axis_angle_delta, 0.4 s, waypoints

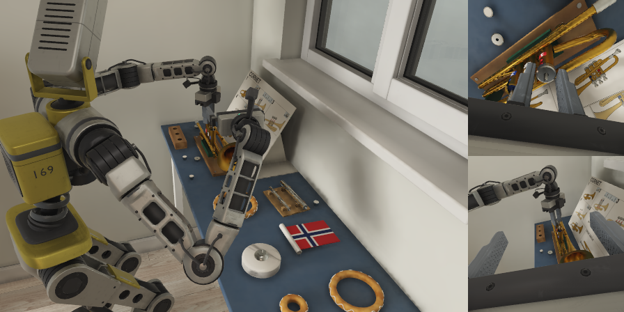R 397 -206 348, 42 91 -7, 91 -42 2, 110. L 575 139 137, 0 0 -100, 93 37 0, 28. Base. Camera -200 -924 763, 56 65 -52, 77 -64 2

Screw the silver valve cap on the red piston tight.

right position: 0.0 0.0 0.0
left position: 0.0 0.0 0.0; gripper: 0.1
base: 0.0 0.0 0.0
